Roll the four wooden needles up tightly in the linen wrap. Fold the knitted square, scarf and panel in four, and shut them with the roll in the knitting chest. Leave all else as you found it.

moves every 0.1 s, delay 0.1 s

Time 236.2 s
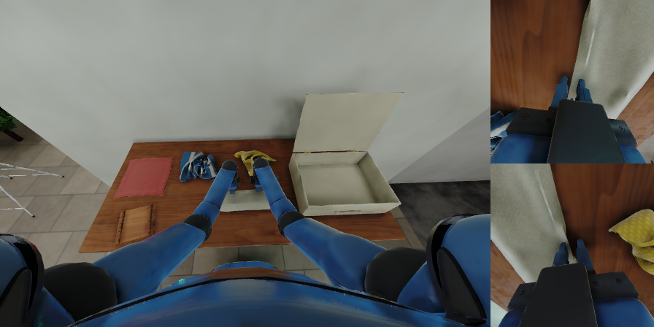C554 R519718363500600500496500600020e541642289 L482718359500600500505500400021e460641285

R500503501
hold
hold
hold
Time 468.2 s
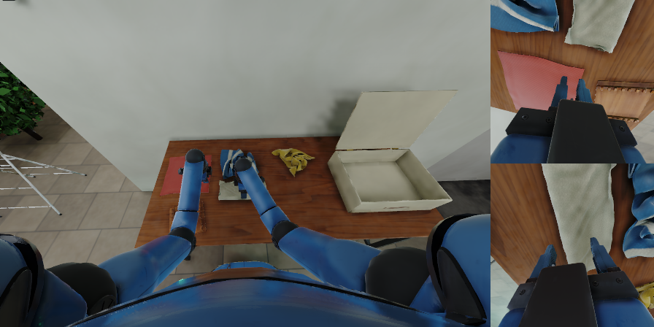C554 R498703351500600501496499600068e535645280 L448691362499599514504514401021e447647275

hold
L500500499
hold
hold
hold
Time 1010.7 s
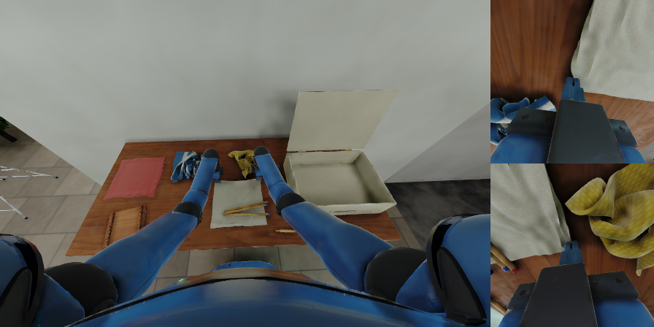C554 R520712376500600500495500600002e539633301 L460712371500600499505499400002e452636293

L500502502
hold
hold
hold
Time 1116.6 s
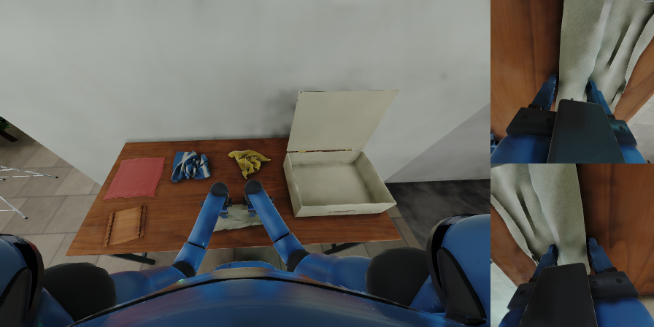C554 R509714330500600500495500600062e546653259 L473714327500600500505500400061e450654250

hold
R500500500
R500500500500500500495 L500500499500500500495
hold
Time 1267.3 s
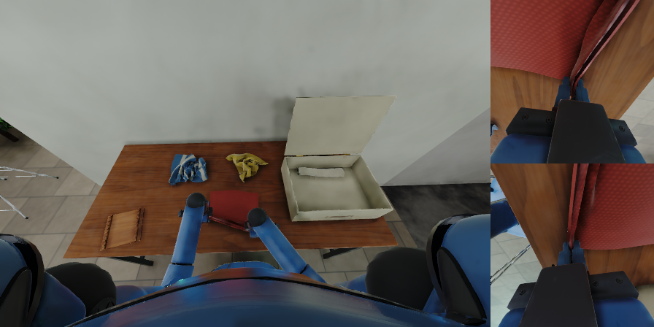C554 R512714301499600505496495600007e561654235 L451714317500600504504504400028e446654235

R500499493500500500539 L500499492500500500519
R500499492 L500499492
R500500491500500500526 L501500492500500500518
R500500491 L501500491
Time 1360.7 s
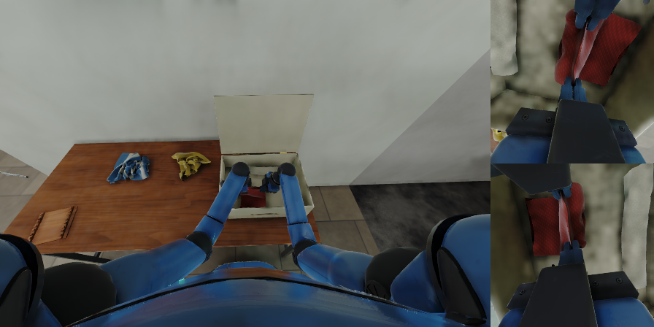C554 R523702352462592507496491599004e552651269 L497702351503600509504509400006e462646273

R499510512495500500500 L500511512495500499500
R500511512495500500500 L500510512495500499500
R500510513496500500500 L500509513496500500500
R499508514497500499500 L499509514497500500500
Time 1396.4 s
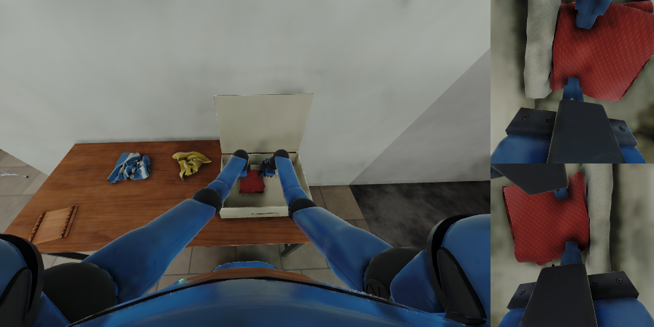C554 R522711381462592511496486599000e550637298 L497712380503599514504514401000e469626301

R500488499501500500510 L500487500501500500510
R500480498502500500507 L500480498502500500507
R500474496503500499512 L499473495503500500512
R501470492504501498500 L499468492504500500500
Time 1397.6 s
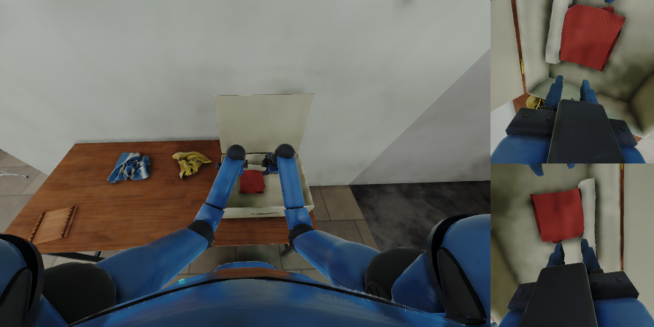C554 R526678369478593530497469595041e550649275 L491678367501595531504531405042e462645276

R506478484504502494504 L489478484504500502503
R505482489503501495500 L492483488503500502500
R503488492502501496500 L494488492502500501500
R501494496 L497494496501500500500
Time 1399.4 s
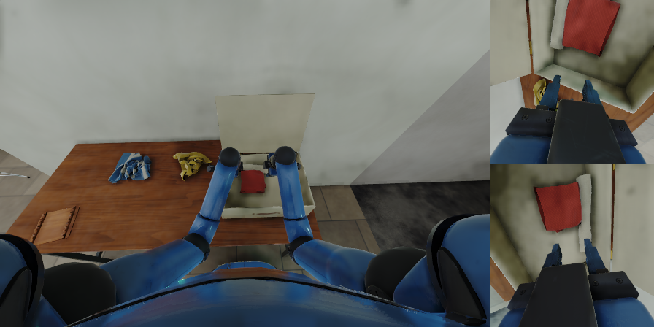C554 R528668362487592537496462592045e548650270 L486668360498593537504537407045e458648271

B502530500
B502535500
B502540500
B503545500
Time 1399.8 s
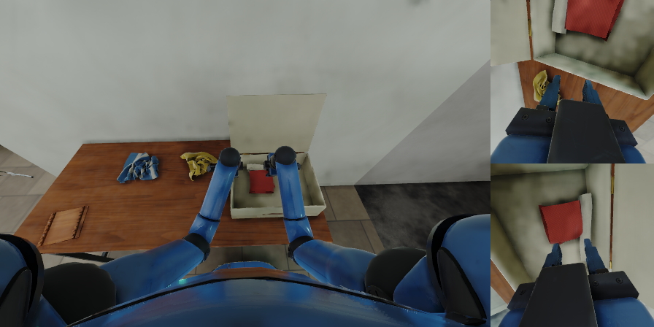C554 R529668362488592537496462592045e549650270 L486668360499593537504537407045e459648271

B503549500
B503553500
B503557500
B504561500
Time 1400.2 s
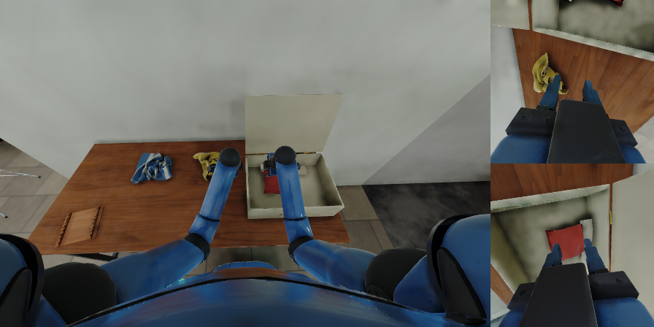C554 R528668362488592537496462592045e549650270 L486668360499593537504537407045e459648271

B504563500
B504565500
B504566500
B504567500
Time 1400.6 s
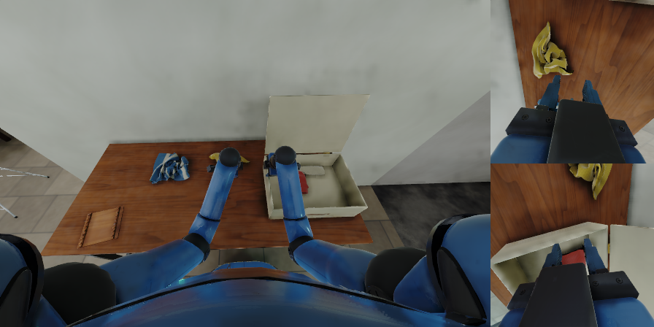C554 R529668362488592537496462592045e553650270 L486668360499593537504537407045e463648271

B504567500
B504567500
B504565500
B503563500
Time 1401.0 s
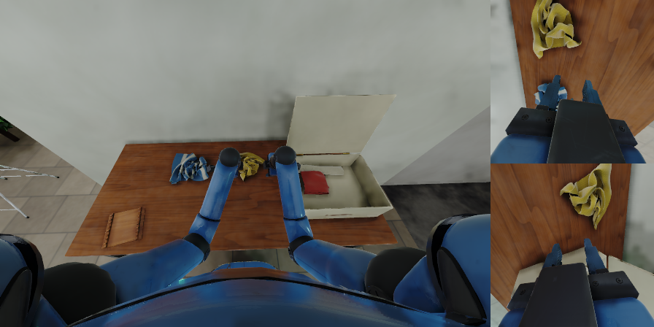C554 R529668362488592537496462592045e550650270 L486668360499593537504537407045e460648271

B503561500
B503558500
B503555500
B503551500
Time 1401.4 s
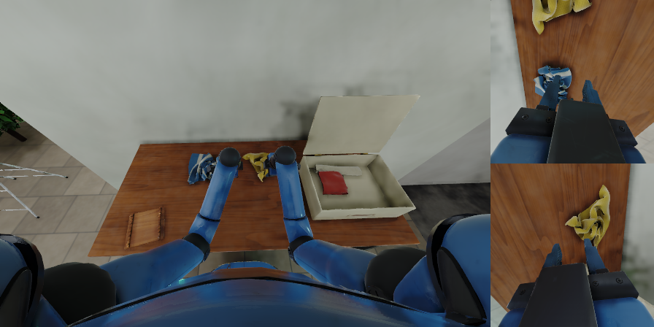C554 R529668362488592537496462592045e549650270 L486668360499593537504537407045e460648271

B503546500
B503541500
B502536500
B502531500
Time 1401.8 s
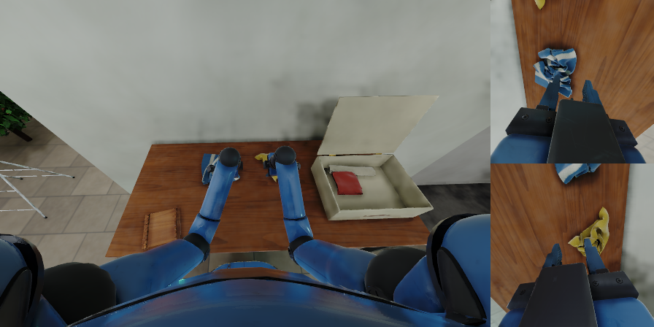C554 R529668362488592537496462592045e550650270 L487668360499593537504537407045e460648271

B501525500
B501518500
B501512500
B501506500
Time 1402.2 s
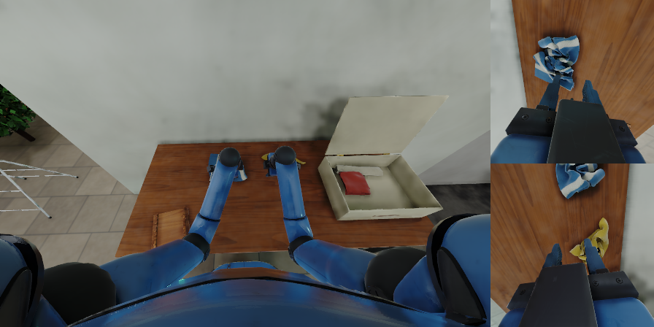C554 R529668362488592537496462592045e550650271 L487668360499593537504538407045e461648271

hold
hold
hold
hold
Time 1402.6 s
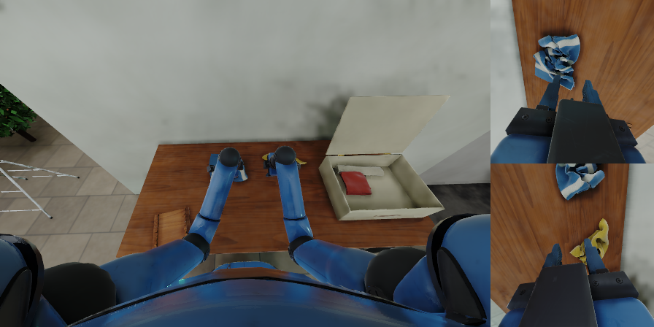C554 R528668362488592537496462592045e549650270 L486668360499593537504537407045e459648271

hold
hold
hold
hold
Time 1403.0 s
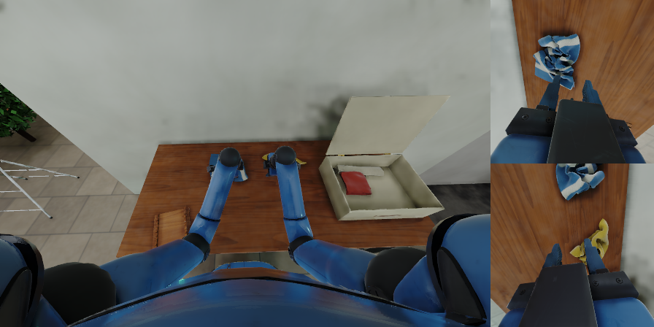C554 R529668362488592537496462592045e549650270 L486668360499593537504537407045e460648271

hold
B503499500
B510498500
B518497499
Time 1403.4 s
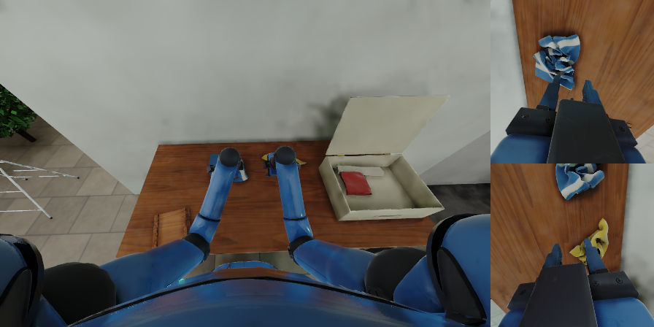C554 R529667362488592538496462592045e549650271 L486668360499593538504538407045e460648271

B524497498
B525496498
B523496499
B517497499
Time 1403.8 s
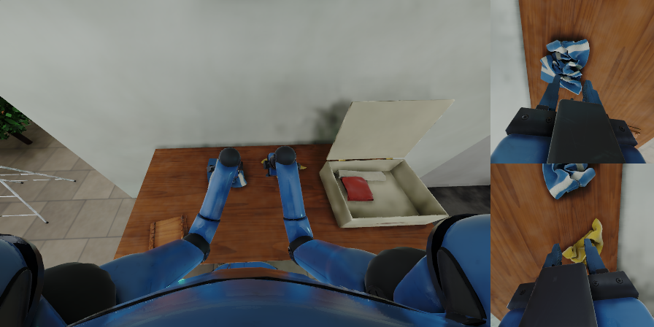C554 R529668361488592537496462593045e549650269 L486668359499593537504537407045e460647269

hold
hold
hold
hold
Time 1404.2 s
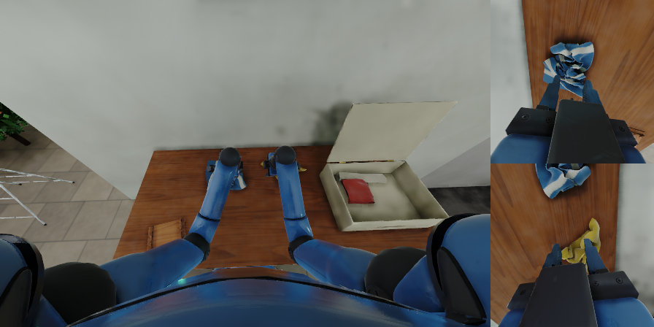C554 R529668362488592537496462592045e549650271 L486668360499593538504538407045e460648272

hold
hold
hold
hold
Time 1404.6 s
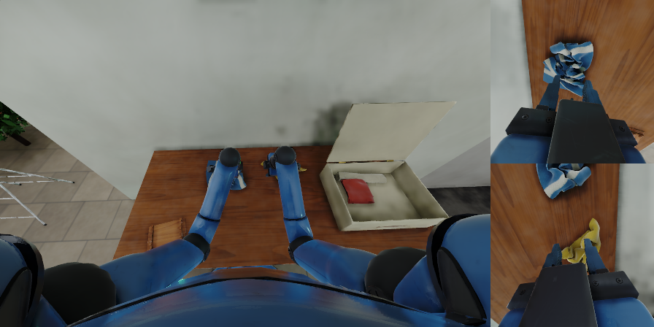C554 R529668362488592537496462593045e549650269 L486668360499593537504537407045e459647270

hold
R495502499499498499500 L495499497
R490508501498497498500 L490501496
R484513503496495496500 L484503496499500500500
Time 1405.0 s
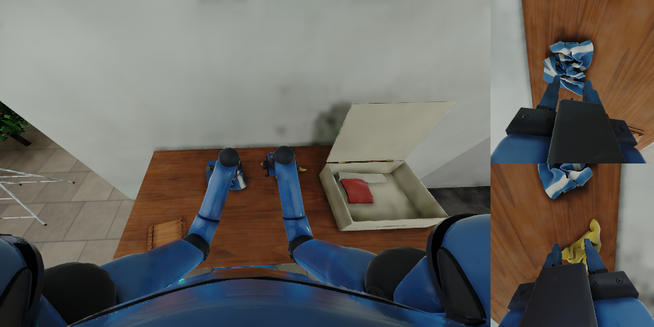C554 R527669363488593536494463593045e548650272 L484668359499593538504538407045e458648270

R479517504494493495500 L479503495498500500503
R475519504494492495500 L475502493
R474520504494492494500 L473503492499500500500
R473521503493491494500 L472503491499500500500
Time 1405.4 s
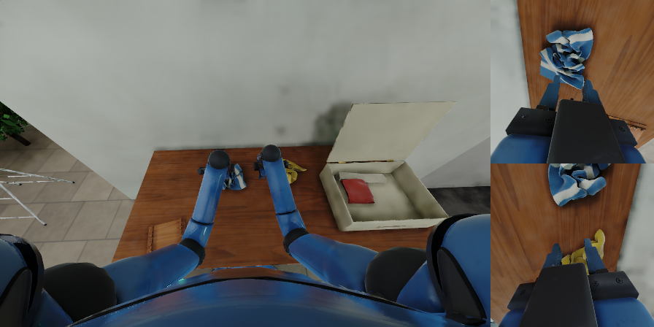C554 R518677364492596527482472594045e545648275 L475669356499593536504536407048e456649267

R473521503493491494500 L472503491499499500500
R475523503493491495500 L473503492498499500500
R477524504493491496500 L473503492
R479526504493491497500 L473503492
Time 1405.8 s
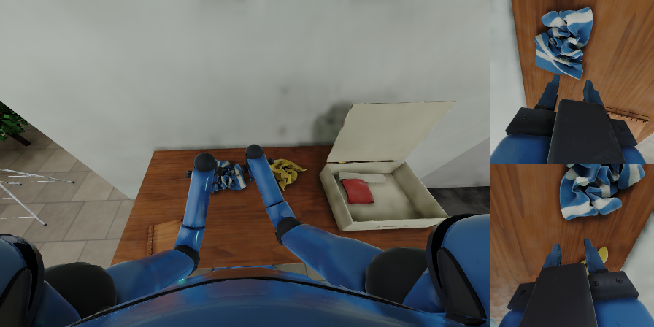C554 R505688366498599514466486593045e537643285 L462671353499594534505534406048e450651262

R481528503493491498500 L473503491499500501503
R484527502493492499500 L475503491498500500500
R487524502494493499500 L478502493
R491519502496494499500 L483502495
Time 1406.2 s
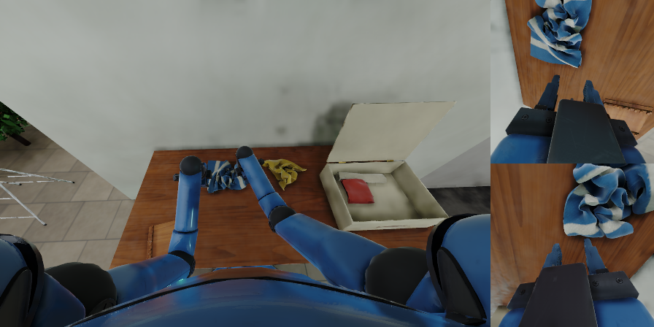C554 R498700367500600503454497589045e532637293 L451672349499595532504532405051e448652259

R494513501497496500500 L488501496499500501500
R497506501 L494500498
hold
hold
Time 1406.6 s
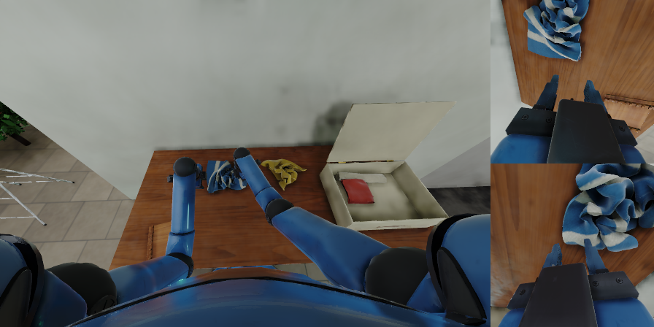C554 R496704367500600500451500587045e530634295 L447673348498595531504531405051e447652258

hold
hold
R500510499
R500520499500500500505
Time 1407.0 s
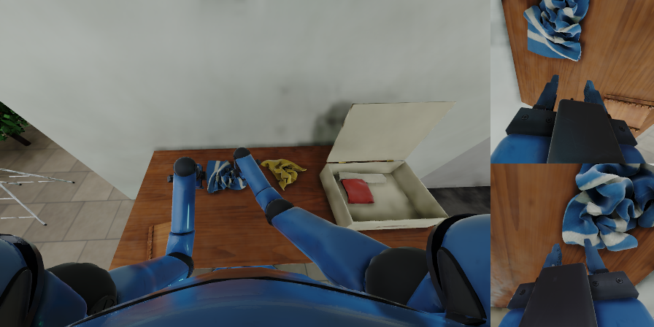C554 R496706367500600501451500587045e530634296 L447673348498595531504531405051e447652258

R501523499
R501521500
R500516499
R500509499
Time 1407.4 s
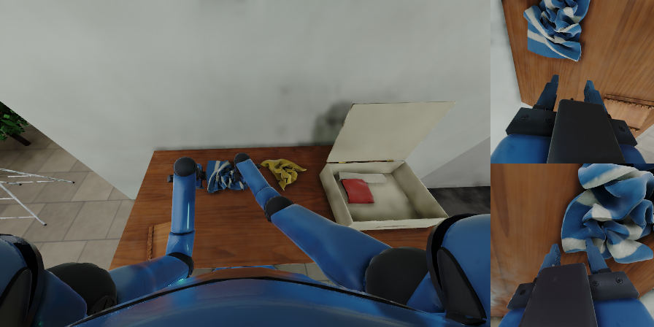C554 R497715367500600500451500587050e529632298 L447673348498595531504531405051e447652258

R500505500
R500505500
hold
R501504499
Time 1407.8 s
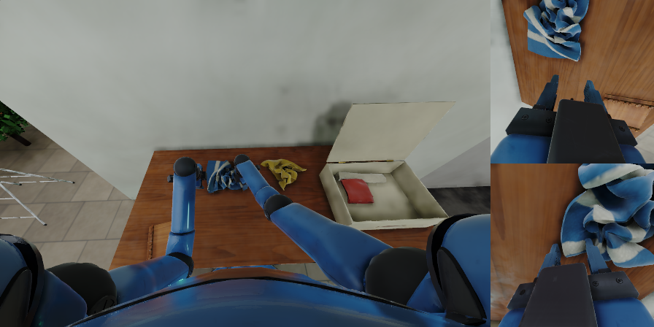C554 R496716368500600501451499587050e529632299 L447672348498595531504531405051e447652259

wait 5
R500503499
R500502499
hold
hold
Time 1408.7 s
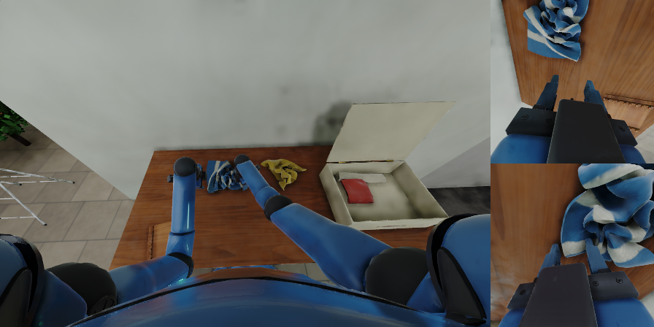C554 R496716368500600501451499587050e529632298 L447673348498595531504531405051e447652259

R501502499499500500495
hold
hold
hold
R501503499499500499495
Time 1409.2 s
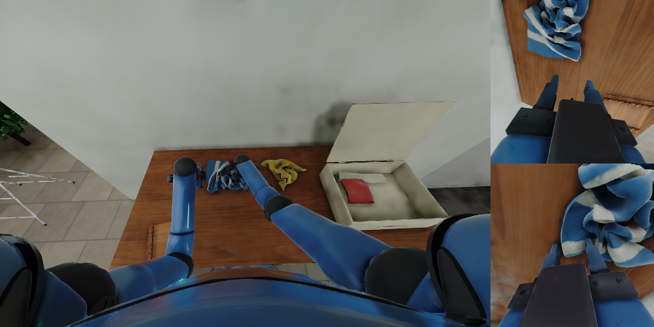C554 R496716368499600501451499587045e529632298 L447673348498595531504531405051e447652259

hold
R501503498499500500497
R501503498499500500490 L500500500
R501503498499500499497
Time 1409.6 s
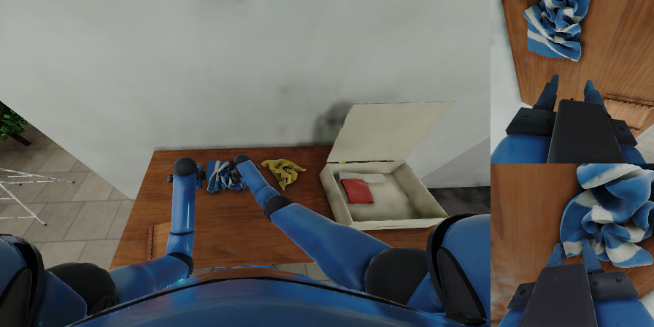C554 R496716368500600502451498587038e529632298 L447673348498595531504531405051e447652259

hold
hold
hold
R501503498499500500494
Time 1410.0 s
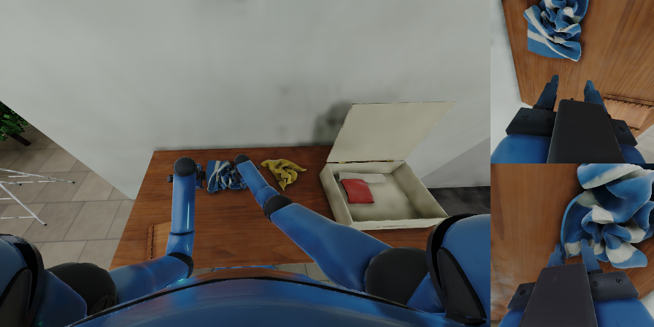C554 R496716368500600501451499587035e529632298 L447673348498595531504531405051e447652259

hold
hold
hold
hold
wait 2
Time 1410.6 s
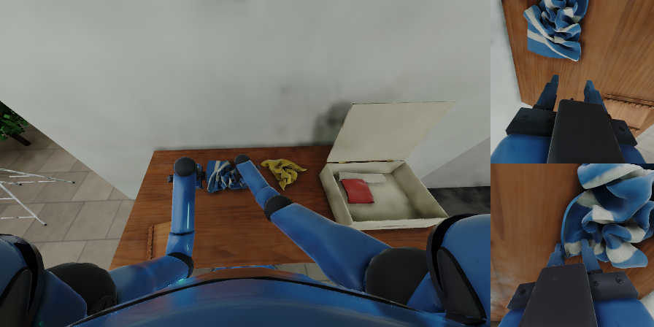C554 R496716368500600502451499587035e529632298 L447673348498595531504531405051e447652258

hold
R501504498
R501503498
R501503498499500499495
hold
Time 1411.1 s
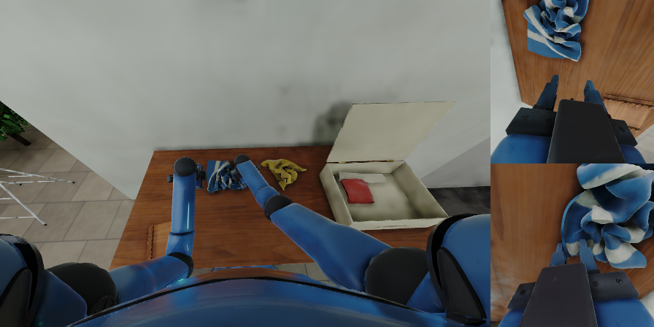C554 R496716368500600502451498587024e529632298 L447673348498595531504531405051e447652259

R501503498498500500495
hold
R502503497499500499495
hold
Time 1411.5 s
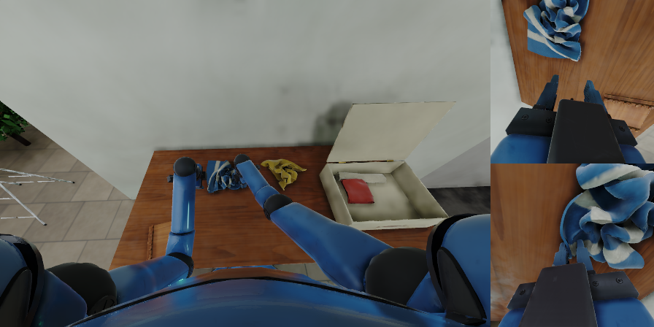C554 R496716368500600501451499587015e529632298 L447673348498595531504531405051e447652258

R501503497499500500495
R501504498
R501504498499500500495
R501503498499500499495
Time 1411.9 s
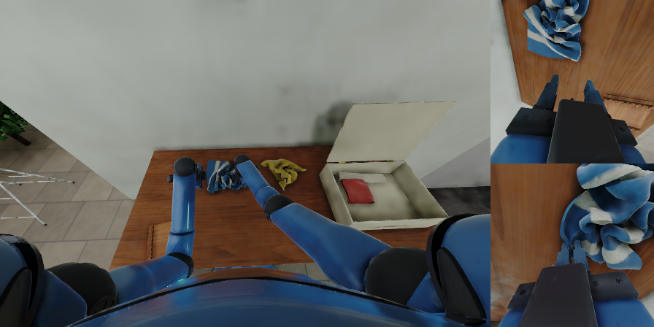C554 R496716368500600501451499587011e529632299 L447673348498595531504531405051e447652258

hold
hold
R501504498
hold
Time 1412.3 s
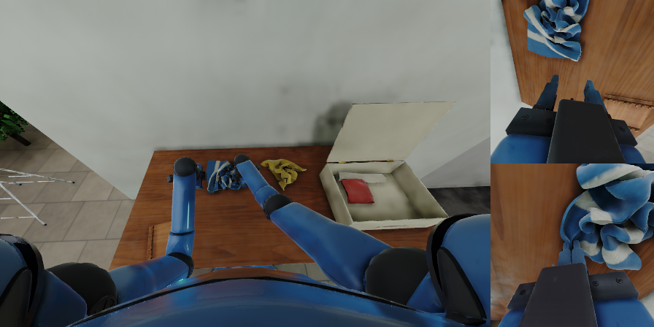C554 R496716368500600501451499587006e529631299 L447673348498595531504531405051e447652258

hold
hold
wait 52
R502497499500500500500
R504493497501501500500
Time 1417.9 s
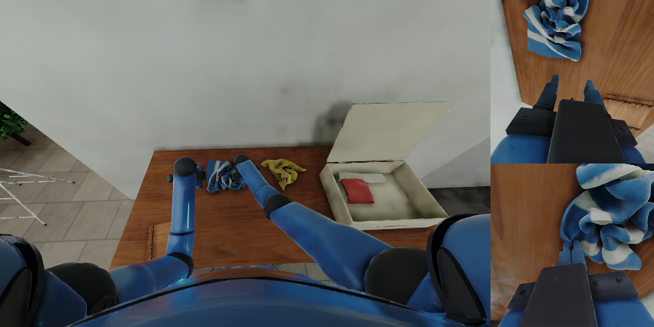C554 R496716368500600501451499587006e528631299 L447673348498595531504531405051e447652259

R505488496502501500500
R506481495503501500500
R507477494504502500500
R510477492505503500500
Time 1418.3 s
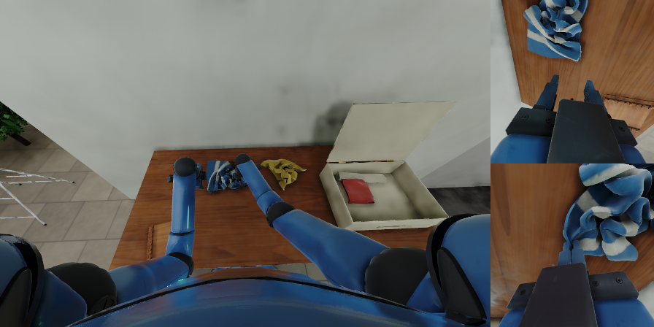C554 R498709366500600505452495588006e533639290 L447673348498595531504531405051e447652258

R513479489505504501500
R515481486504504501500
R517484484504504500500
R518486483504504500500
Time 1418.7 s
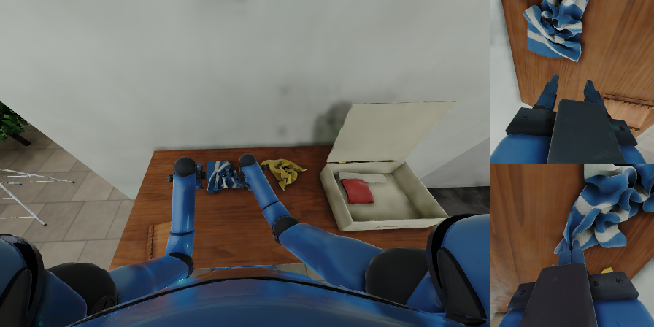C554 R504700361499599512457488589006e538646279 L447673348498595531504531405051e447652258

R518487483504504501500
R518487484504505501500
R518487483503505501500
R518488483503504501500
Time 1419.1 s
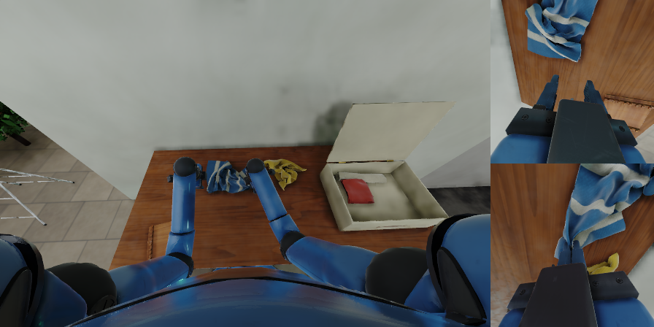C554 R512694354499598519463482591006e544650269 L447673348498595531504531405051e447652258

R518489483503504501500
R518490483503504501500
R519491482503504500490
R519492481503504500500
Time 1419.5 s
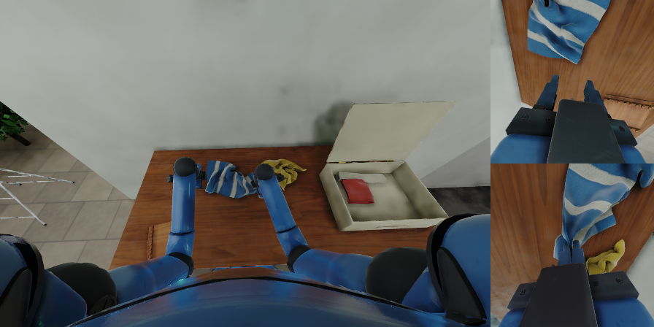C554 R519690347498597523468478592006e548652261 L447673348498595531504531405051e447652258

R519494481502504501500
R520496481502504501500
R520497481502504501500
R519497481501504501500
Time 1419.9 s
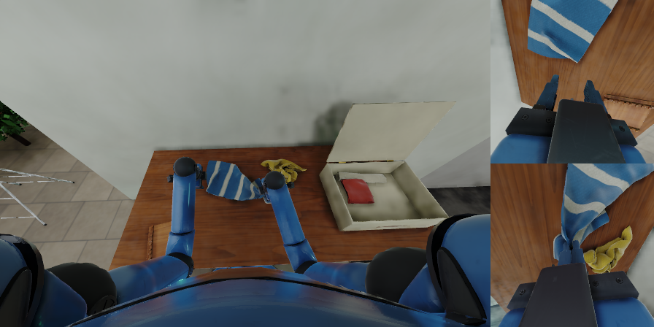C554 R529687338499596527474474593005e553654248 L447673348498595531504531405051e447652258

R519497481501504501500
R519497481502504501500
R519497480502504501500
R520497481501504501500
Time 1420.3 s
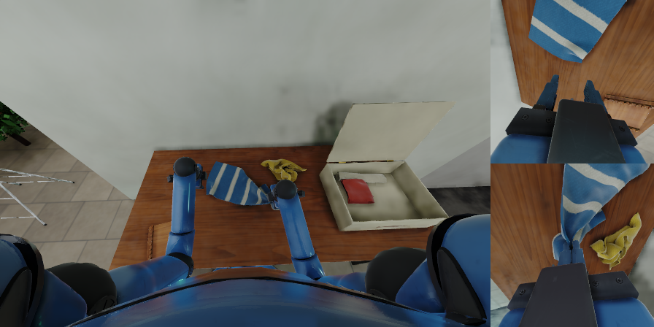C554 R537686329498596529480471594005e556654237 L447673348498595531504531405051e447652258

R518497483501504501500
R516498484501504501500
R512498487501503500500
R509499491501502500500
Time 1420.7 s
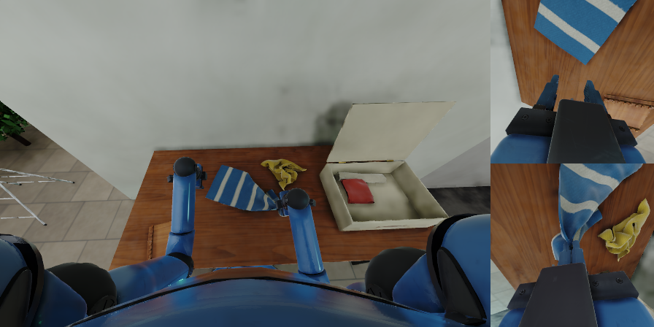C554 R545685322498595530486470594005e556653228 L447673348498595531504531405051e447652258

hold
R501500499
hold
hold
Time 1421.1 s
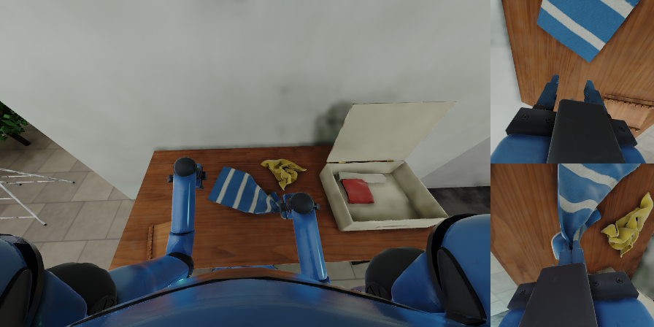C554 R547685320499595531486469594005e556653226 L447673348498595531504531405051e447652258

hold
hold
hold
hold
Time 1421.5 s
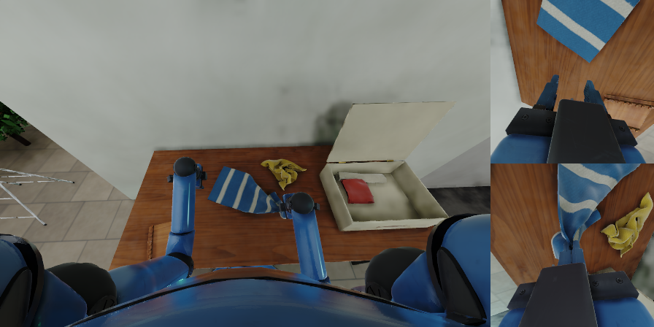C554 R547685320499595531486469594005e556653226 L447673348498595531504531405051e447652258

hold
hold
L501506500498502500500
L503514500496504501500
L505522500494507501500
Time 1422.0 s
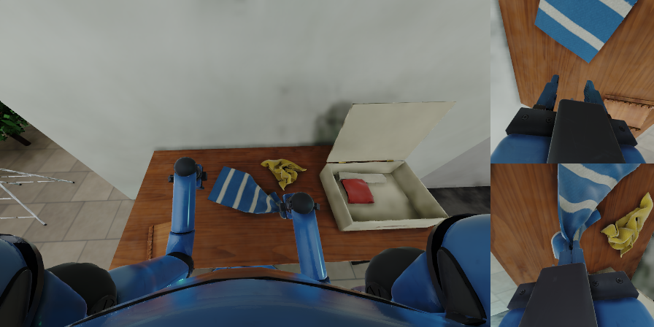C554 R547685320499595531486469594005e556653226 L448676348499596528501528404051e447652259

L507528500493509501500
L507534500492511502500
L507537500490512502500
L507538500490511502500
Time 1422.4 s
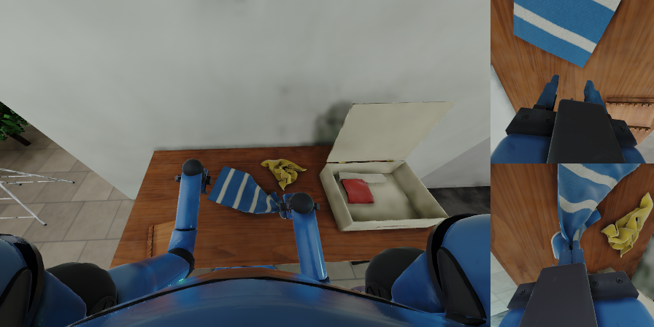C554 R547685320499595531486469594005e556653226 L451690348500599515485515402051e448652262

L507537500491510501500
L505535500493509500500
L503530500494507500500
L502524500495505500500
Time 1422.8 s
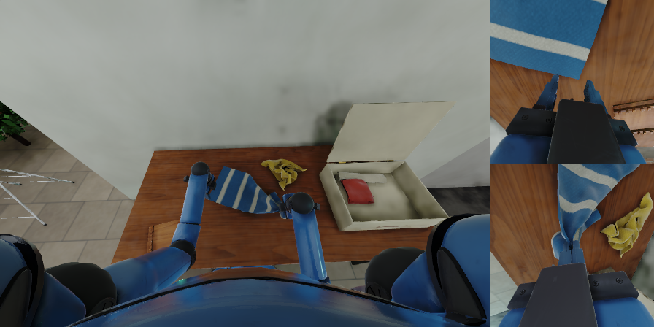C554 R547685320499595531486469594005e556653226 L453706348500600503472503404051e448650267

L502516500497503500500
L501508500499502500500
hold
hold
